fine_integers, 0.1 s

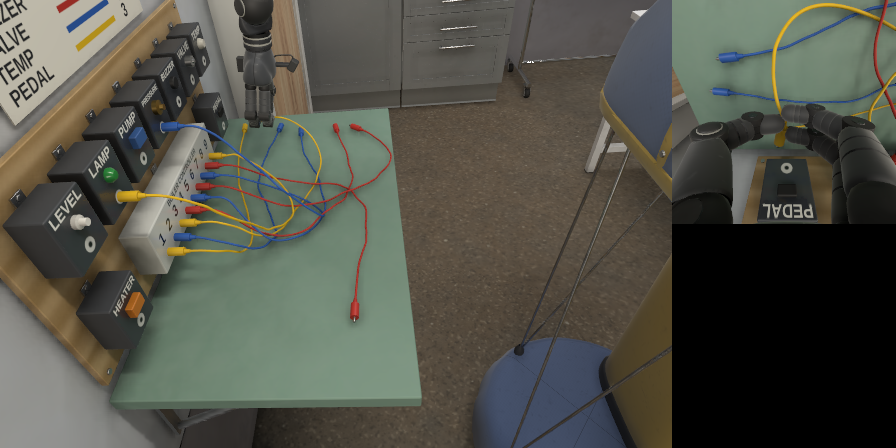R 795 -408 898, 12 -1 -99, 5 100 0, 0, tips 0 -11 158, 15 6 157, -15 12 160. Base. Camera 534 523 1410, 10 -73 -67, -99 -4 -9
79464,-40796,89804,767,30209,-35,0,0,-1091,15824,1517,617,15729,-1517,1245,15978,0,0,0

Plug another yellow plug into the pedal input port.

82487,-40238,89202,8,30209,22,0,0,460,14718,1517,-166,15200,-1517,-346,15158,3,2,-3
